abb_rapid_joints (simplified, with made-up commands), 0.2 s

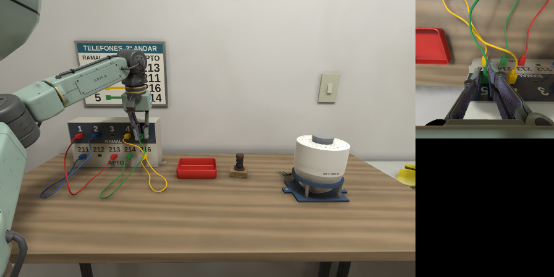R joints -42 107 76 66 -95 -101 -35, 858 85 144, 18 2 -98, -15 99 0, 16. Torso joints 584. Base. Camera 134 -243 362, 95 12 -29, 13 -99 1
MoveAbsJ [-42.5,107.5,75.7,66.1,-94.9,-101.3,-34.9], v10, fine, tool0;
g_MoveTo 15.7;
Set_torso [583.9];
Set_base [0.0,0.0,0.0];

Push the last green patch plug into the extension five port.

MoveAbsJ [-42.3,107.6,75.9,65.7,-95.0,-101.7,-34.7], v10, fine, tool0;
g_MoveTo 27.9;
